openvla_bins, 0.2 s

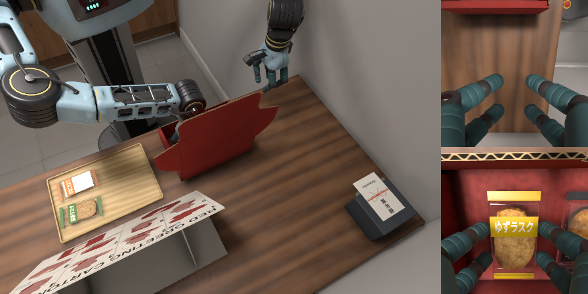R -81 -4 858, -3 50 87, 88 -39 26, 47, tips 18 -32 130, 19 31 131, -19 31 131, -19 -32 131. L 136 -190 826, -3 50 87, -46 -78 43, 22, tips 19 19 131, 19 -19 131, -19 -19 131, -19 19 131. Base. Camera 774, 3 -50 -87

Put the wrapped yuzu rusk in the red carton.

128 130 130 128 128 128 73 128 128 128 128 128 128 128 128 128 128 128 128 128 128 128 128 128 128 50 128 128 128 128 128 128 128 128 128 128 128 128 128 128 128
